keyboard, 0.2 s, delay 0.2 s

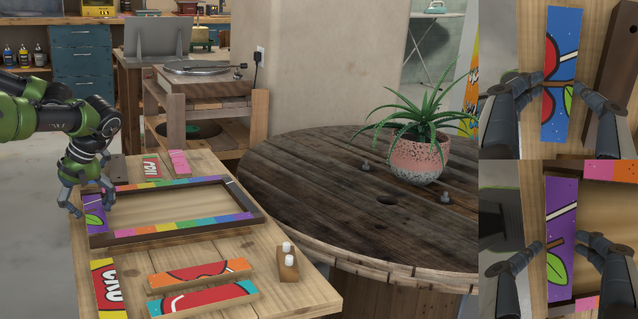R -327 539 1069, 9 96 28, 88 -21 42, 48, tips 0 -32 144, 12 34 146, -12 33 146. L -412 557 1344, -12 96 25, 95 4 31, 40, tips 0 29 145, 12 -28 147, -12 -28 146. Base. Camera 1356, 1 36 93, 100 -3 0

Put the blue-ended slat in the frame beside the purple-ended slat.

R> a6 s6 k2 q19 l2 z3 L> x17 middle 0 1 0
